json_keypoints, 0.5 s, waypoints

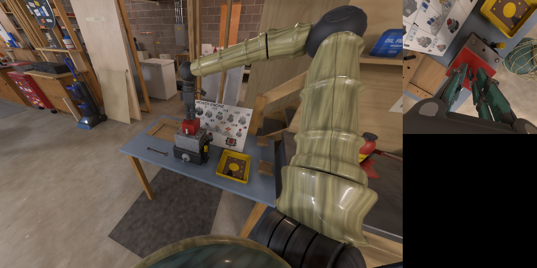R 715 -347 299, 1 0 -100, -83 56 -1, 23. Base. Head -32 38. Camera 124 -47 683, 67 -42 -62, -53 -85 0
{"arm": {"points": [713.7, -346.9, 419.1, 732.2, -358.9, 299.2, 696.8, -335.0, 299.0]}, "base": [0.0, 0.0, 0.000], "head": [-0.560, 0.663]}

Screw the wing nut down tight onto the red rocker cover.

{"arm": {"points": [713.9, -347.5, 418.7, 723.1, -351.5, 298.7, 705.3, -342.5, 298.7]}, "head": [-0.557, 0.662]}
